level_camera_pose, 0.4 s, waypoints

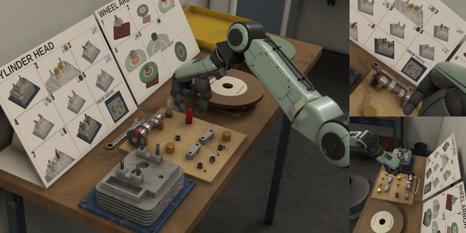R 80 801 1266, 1 100 0, -86 1 52, 13, tips 20 32 147, 21 76 148, 8 52 89, -13 48 79. Camera 918, 3 55 84, 100 -5 0
R520700566501600500414501552013t500500500i500500500m500500500r500500500

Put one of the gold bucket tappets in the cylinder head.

R508712559500600500412500547021t499496502i499508502m500500501r500500501
